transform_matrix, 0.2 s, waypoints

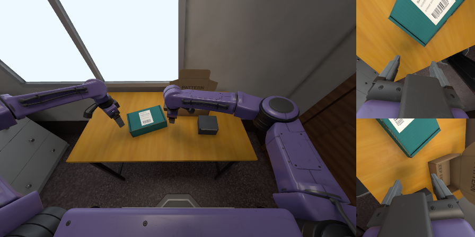R 558 29 941, 35 5 -94, 93 -12 34, 80. L 516 334 942, 0 0 -100, -66 -75 0, 80. Base. Head 0 52. Camera 126 0 1456, 62 0 -79, 0 -100 0
right matrix: 0.096 0.933 0.347 0.558 0.991 -0.120 0.050 0.029 0.088 0.339 -0.937 0.941; gripper: 0.080
left matrix: 0.748 -0.663 -0.002 0.516 -0.663 -0.748 -0.004 0.334 0.001 0.005 -1.000 0.942; gripper: 0.080
base: 0.000 0.000 0.000
head: 0.002 0.906

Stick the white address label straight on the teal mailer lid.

done
